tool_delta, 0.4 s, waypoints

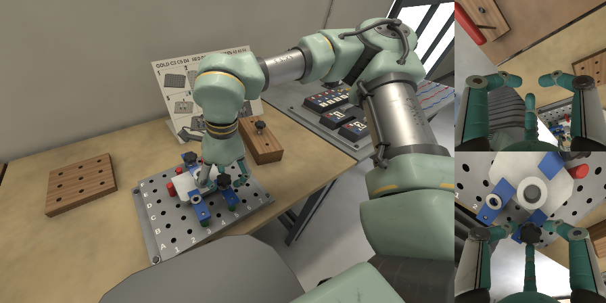R -8 360 285, 1 100 0, 76 -1 65, 49, tips 0 -32 146, 28 16 147, -28 16 147. L -513 256 53, 0 100 0, -54 0 84, 30, tips 0 23 133, 20 -12 132, -20 -12 132. Base. Head -22 43. Camera 470, 0 68 73, 100 0 0

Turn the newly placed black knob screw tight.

R499500500500500393493t500503500i497498499m504499499 L500500500500500500501t500500500i500500500m500500500 B500500500 E501500
